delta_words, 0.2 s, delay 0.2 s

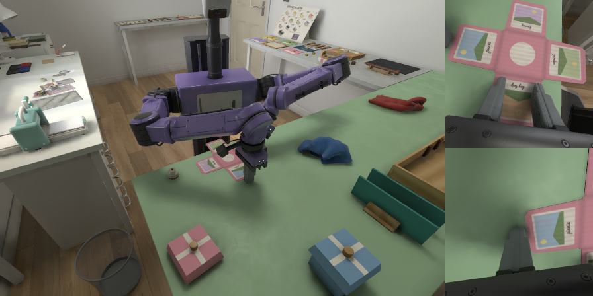R 79 507 497, 0 100 -1, -48 1 88, 0. L 75 500 643, -55 78 -30, -48 0 88, 40. Base. Camera 519, -1 61 79, 100 1 0

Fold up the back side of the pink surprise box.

R left 5 down 2 away 8 tipaway 0 L down 4 tipaway 0 B500500500
